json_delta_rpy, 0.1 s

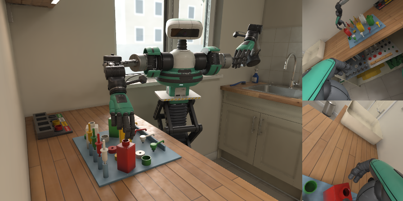R 642 -438 149, 0 -1 -100, 99 11 0, 42, tips 15 18 124, 24 75 126, 7 76 125, -10 40 66, -21 39 60. L 298 236 337, 0 0 -100, -46 89 0, 96, tips 15 12 123, 21 -106 124, 4 -106 125, -13 -107 122, -28 -104 102. Base. Camera 1295 -510 438, -94 23 -26, 24 97 0

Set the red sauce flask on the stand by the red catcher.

{"right": {"position": {"x": 0.5, "y": -2.9, "z": -8.4}, "rotation": {"roll": 0.0, "pitch": 0.0, "yaw": -0.5}, "grip": 0.41, "thumb": {"thumb_x": 0.8, "thumb_y": 1.4, "thumb_z": 0.0}, "index": {"index_x": 0.0, "index_y": -1.3, "index_z": 0.0}, "middle": {"middle_x": 0.0, "middle_y": -1.0, "middle_z": 0.0}}}
